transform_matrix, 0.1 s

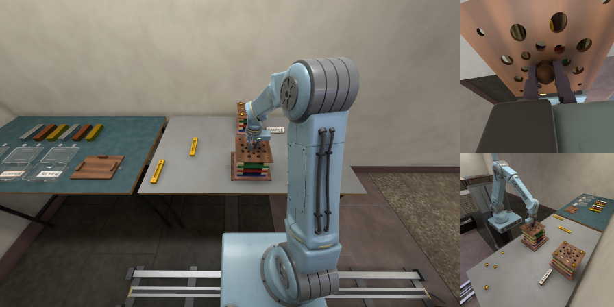R 530 85 186, 0 1 -100, -1 -100 -1, 23. Base. Camera 19 185 713, 66 0 -75, 0 -100 0
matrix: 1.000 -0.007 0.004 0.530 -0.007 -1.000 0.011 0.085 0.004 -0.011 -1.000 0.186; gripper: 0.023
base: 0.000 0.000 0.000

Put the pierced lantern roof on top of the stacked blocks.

matrix: 1.000 -0.007 0.007 0.539 -0.008 -1.000 0.012 0.083 0.007 -0.012 -1.000 0.181; gripper: 0.014
